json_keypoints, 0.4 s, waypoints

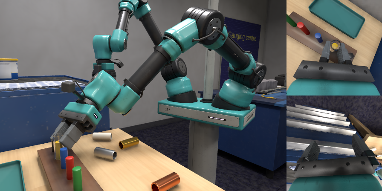R 500 -307 149, 0 0 -100, -8 100 0, 94. L 876 -12 63, 77 11 -63, 14 -99 0, 24. Camera 1110 440 257, -76 -63 -17, -64 77 1
{"right": {"points": [500.0, -306.6, 269.5, 504.3, -363.4, 149.5, 495.7, -249.8, 149.5]}, "left": {"points": [783.7, -24.9, 138.2, 879.4, -33.4, 63.0, 873.4, 10.1, 63.1]}}

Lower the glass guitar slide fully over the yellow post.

{"left": {"points": [784.2, -25.3, 136.2, 880.6, -40.8, 60.5, 872.4, 17.6, 61.1]}}
